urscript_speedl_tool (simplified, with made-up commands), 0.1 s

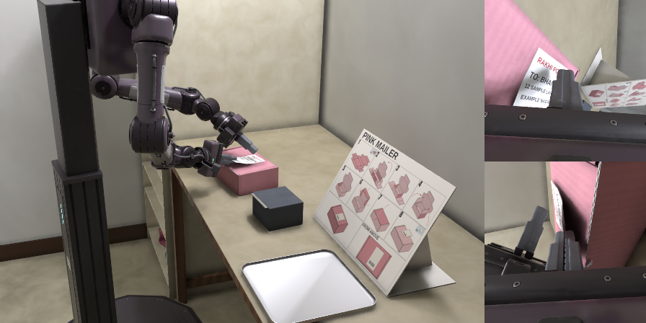R -36 736 1783, 70 31 64, -23 95 -20, 0. L 35 720 1829, 74 58 -34, 52 -82 -24, 0. Base. Camera 827, 0 38 92, 100 0 0

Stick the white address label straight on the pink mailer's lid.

right: speedl(in_tool([0.000, 0.000, 0.000, 0.00, 0.00, 0.00]), a=5)
right: rq_move(254)
left: speedl(in_tool([0.001, -0.057, 0.041, 0.00, 0.00, 0.00]), a=5)
left: rq_move(255)
set_base([0.000, 0.000, 0.00])
